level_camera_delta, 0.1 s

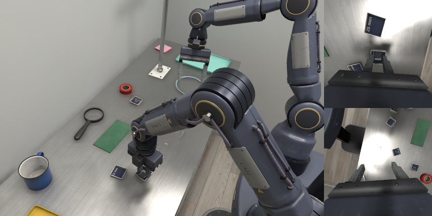R 160 576 805, -4 93 -36, -99 0 12, 80. L -2 756 497, 0 100 0, 79 0 -62, 26. Camera 780, 5 68 74, 100 -8 0

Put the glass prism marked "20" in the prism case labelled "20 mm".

R500500500 L500494500500500500508
